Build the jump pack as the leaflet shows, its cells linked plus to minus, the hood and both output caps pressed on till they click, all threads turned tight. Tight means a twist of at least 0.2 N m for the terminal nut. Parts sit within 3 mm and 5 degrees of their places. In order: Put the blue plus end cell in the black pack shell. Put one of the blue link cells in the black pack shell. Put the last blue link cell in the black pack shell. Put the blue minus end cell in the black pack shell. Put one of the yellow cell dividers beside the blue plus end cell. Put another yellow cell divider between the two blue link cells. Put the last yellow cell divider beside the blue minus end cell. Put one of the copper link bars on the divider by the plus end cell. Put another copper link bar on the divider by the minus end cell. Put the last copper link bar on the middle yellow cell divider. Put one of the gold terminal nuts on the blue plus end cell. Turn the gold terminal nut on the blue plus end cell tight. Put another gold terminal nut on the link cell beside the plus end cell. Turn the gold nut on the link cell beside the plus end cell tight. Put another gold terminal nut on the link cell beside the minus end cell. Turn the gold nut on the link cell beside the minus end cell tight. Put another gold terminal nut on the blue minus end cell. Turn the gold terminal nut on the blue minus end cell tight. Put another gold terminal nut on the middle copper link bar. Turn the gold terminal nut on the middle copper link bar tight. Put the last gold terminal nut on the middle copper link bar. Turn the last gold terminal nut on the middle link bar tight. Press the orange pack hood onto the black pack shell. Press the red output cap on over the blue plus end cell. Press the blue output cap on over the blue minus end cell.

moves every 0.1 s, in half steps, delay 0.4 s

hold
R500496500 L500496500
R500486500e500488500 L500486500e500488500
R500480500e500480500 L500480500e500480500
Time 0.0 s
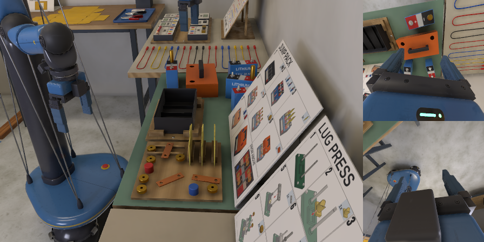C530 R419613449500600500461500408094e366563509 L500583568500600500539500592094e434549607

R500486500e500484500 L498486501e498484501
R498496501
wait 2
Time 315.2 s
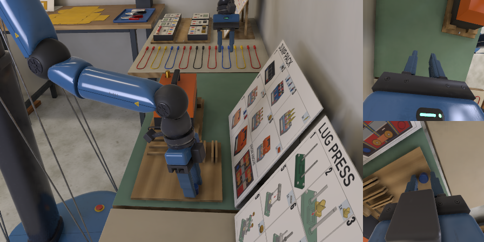C530 R498636403518598493465499406036e415563439 L532603553496591460400500509032e457532568

hold
hold
R499478504
R497456513500498500500
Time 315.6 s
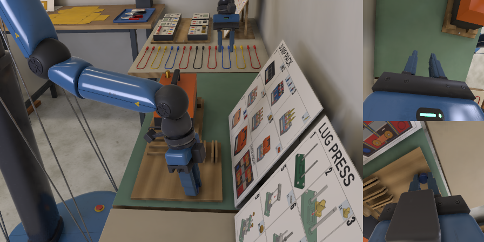C530 R498636403518598493465499406023e415563439 L532603553496591460400500509032e457532568

R492446540500496500500
R488444568500496500500
R487448584500494500500
R487454593502494500500
R485458595502494500500
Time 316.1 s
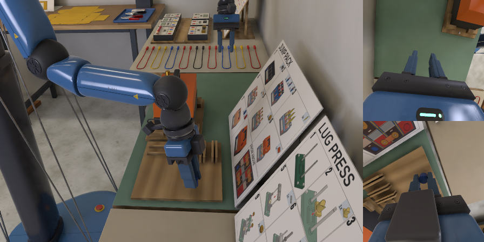C530 R498630405518598493466499406023e414564440 L533603553496591460400500509032e457532568

R485462595500494502500
R485464595500492502500
R485462595502492500500
R483462595502494500500
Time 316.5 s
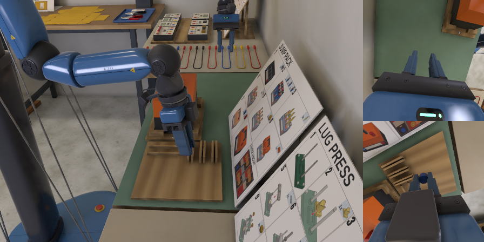C530 R495619424519598493470500405023e407567446 L532603553496591460400500509032e457532568

R485462597502494502500
R485462597500494502500
R485462597500492500500
R485462595502492500500
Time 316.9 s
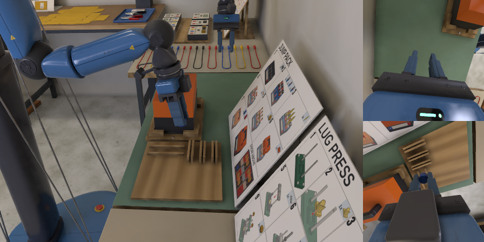C530 R491610444520598494475499403023e402568451 L532603553496591460400500509032e457532568

R485462595502494502500
R485462597500494502500
R485462597500494500500
R485462595502494500500
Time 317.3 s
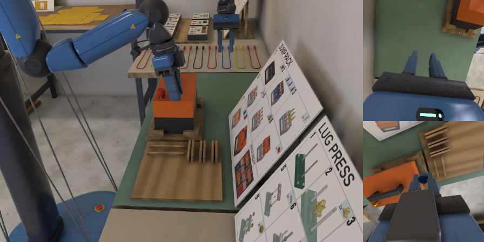C530 R488602465520598495480499402023e401568454 L532603553496591460400500509032e457532568

R485462597502492502500
R486468599502492502500
R485480597502494500500
R485504585500494500500
